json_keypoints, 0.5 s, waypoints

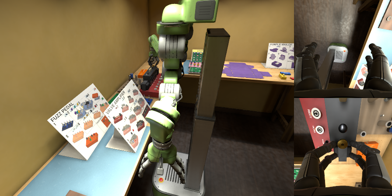R 384 -600 188, 0 -4 -100, 100 2 0, 33, tips 18 -24 146, 18 24 147, -18 24 146, -18 -24 146. L 45 573 204, 0 0 -100, 99 12 0, 126, tips 18 74 147, 18 -74 147, -18 -74 147, -18 74 147. Base. Camera -24 904 722, 27 -81 -51, -96 -29 -4
{"right": {"points": [383.9, -595.4, 308.4, 358.2, -600.1, 188.4, 410.7, -599.2, 188.6], "thumb": [18.3, -24.3, 146.4], "index": [18.4, 24.3, 146.8], "middle": [-18.4, 23.9, 146.4], "ring": [-18.4, -23.6, 146.3]}, "left": {"points": [44.8, 572.6, 324.1, 117.5, 581.3, 204.2, -27.6, 564.3, 204.0], "thumb": [18.4, 74.0, 146.6], "index": [18.4, -74.1, 146.5], "middle": [-18.4, -74.1, 146.5], "ring": [-18.4, 74.1, 146.5]}, "base": [0.0, 0.0, 0.000]}

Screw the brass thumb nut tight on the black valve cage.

{"right": {"points": [397.5, -587.3, 308.7, 390.6, -612.4, 188.7, 411.4, -564.6, 188.8], "thumb": [18.3, -24.1, 146.4], "index": [18.4, 24.1, 146.9], "middle": [-18.4, 24.1, 146.3], "ring": [-18.4, -23.2, 146.3]}, "left": {"points": [44.9, 572.7, 324.0, 117.6, 581.4, 204.1, -27.5, 564.4, 203.9]}}
